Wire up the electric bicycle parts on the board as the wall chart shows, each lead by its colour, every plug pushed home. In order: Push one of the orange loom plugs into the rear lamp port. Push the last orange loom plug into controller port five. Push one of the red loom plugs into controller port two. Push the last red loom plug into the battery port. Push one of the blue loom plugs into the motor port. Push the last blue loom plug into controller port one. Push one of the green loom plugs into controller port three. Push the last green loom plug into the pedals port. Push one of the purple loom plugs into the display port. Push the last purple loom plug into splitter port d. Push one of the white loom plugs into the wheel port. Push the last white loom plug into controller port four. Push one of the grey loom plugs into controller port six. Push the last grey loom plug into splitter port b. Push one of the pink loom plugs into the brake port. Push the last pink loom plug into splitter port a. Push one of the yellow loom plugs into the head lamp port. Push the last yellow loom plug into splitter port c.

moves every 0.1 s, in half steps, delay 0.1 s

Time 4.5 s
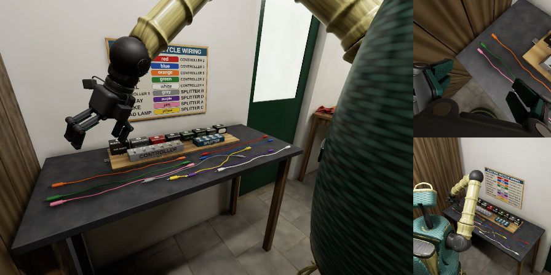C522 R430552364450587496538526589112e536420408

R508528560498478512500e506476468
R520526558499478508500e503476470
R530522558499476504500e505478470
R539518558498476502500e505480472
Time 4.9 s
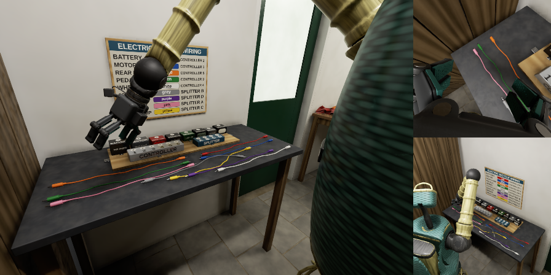C522 R433557375446583487522529593112e537416404

R545514557494478497500e506480468
R552512552495480495500e504480468
R558508549495482493500e504482466
R559502547495484491500e504482468
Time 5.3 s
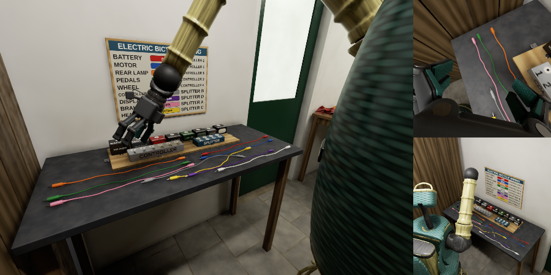C522 R445560388451583474506533594112e539411398

R559500543496484489500e501484470
R556498538495486491500e501486472
R553496534495488491500
R546496526496490489500
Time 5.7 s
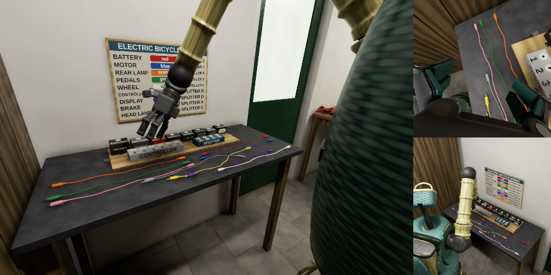C522 R456560396459585467499536593112e540409395

R541494521497492491500e498492477
R531494518497494493500
R524496512499496494500
R515498509499498496500
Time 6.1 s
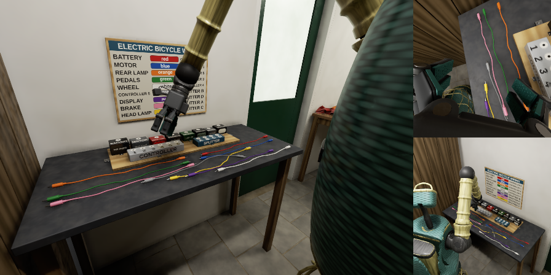C522 R465558401466586463496539592112e541407391

hold
hold
hold
hold
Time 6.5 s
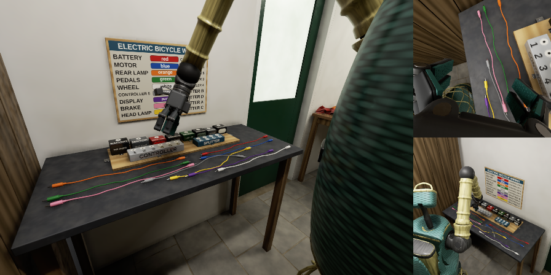C522 R465558401467586462496539592112e541407391

hold
hold
R500500498
hold
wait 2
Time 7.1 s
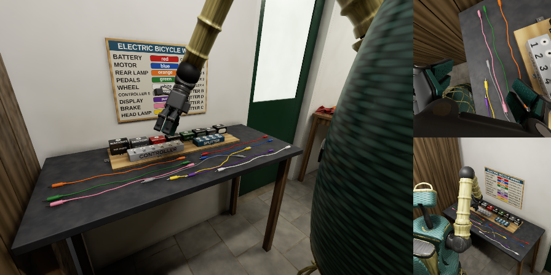C522 R465558401467586462496539592112e541407391

Re506500511
Re520500536
R500498500e529502554
Re533504557
